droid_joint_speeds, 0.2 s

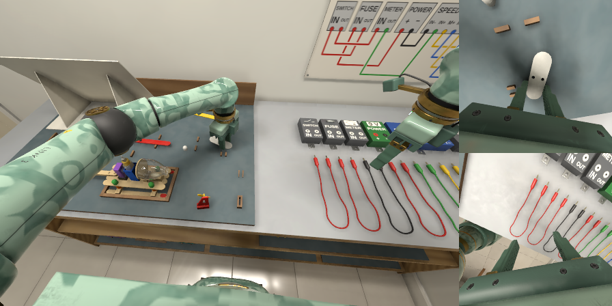R joints 120 67 -110 115 -116 106 -30, 423 -333 190, 0 -1 -100, 68 -73 0, 69. L joints 79 9 -83 58 104 -102 -34, 572 60 27, 0 0 -100, 90 -43 1, 31. Torso joints 333. Base. Camera 143 6 513, 62 6 -78, 9 -100 0

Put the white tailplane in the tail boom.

[0.00, -0.01, 0.00, 0.00, 0.00, 0.00, 0.01, 0.37, 0.15, 0.30, 0.01, 0.46, 0.24, -0.23, 0.48, 1.00, 0.000, 0.000, 0.000, 0.00]
